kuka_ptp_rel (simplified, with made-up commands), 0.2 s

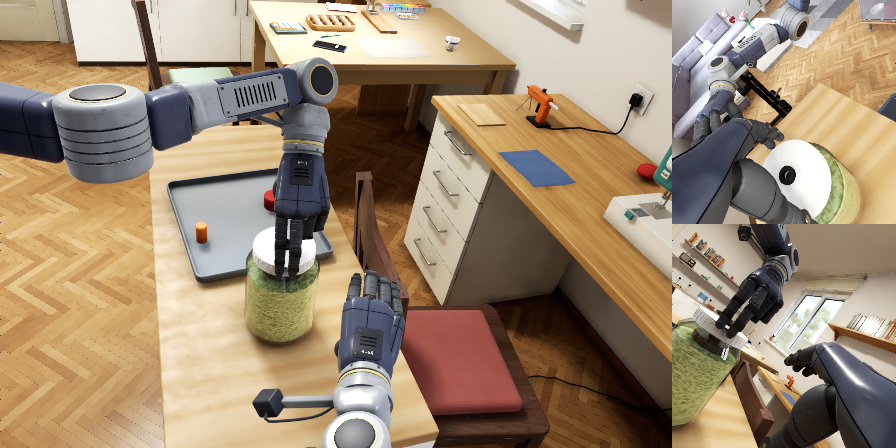R joints 44 44 -53 73 110 -57 -73, 600 -107 1024, 35 65 -68, 32 60 73, 96, tips 15 -12 123, 21 106 124, 4 106 125, -13 107 122, -28 104 102. L joints -34 97 97 53 -69 -111 -121, 544 43 1055, -2 1 -100, 31 95 0, 96, tips 21 11 124, 22 -106 124, 3 -104 125, -10 -42 57, -22 -41 52. Torso joints 614. Base. Camera 326 -532 1581, 36 70 -62, 92 -37 12

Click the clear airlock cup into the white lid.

R: PTP_REL {A1 -0.05, A2 0.12, A3 0.02, A4 -0.01, A5 0.01, A6 0.02, A7 0.12}
L: PTP_REL {A1 1.34, A2 5.28, A3 3.81, A4 -0.58, A5 -5.67, A6 0.71, A7 2.27}
L: GRIP(89.9)
L: SET_thumb({thumb_x -3.4, thumb_y -9.3, thumb_z 1.0})
L: SET_index({index_x 0.7, index_y 11.9, index_z 1.1})
L: SET_middle({middle_x 1.5, middle_y 11.7, middle_z -0.4})
L: SET_ring({ring_x 0.0, ring_y 0.7, ring_z 6.3})
L: SET_little({little_x 0.9, little_y 1.6, little_z 5.9})
SET_torso({t1 -1.0})
